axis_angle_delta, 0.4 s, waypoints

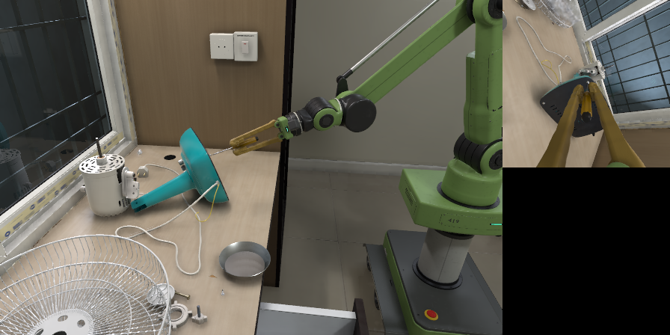R 353 -807 198, 30 -90 -32, -10 -36 93, 10. Camera 1252 -644 606, -88 -12 -46, -13 99 0

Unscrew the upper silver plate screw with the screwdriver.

position: -0.1 -0.2 0.5; rotation: 0.29 -0.90 -0.31 45.1; gripper: 0.0
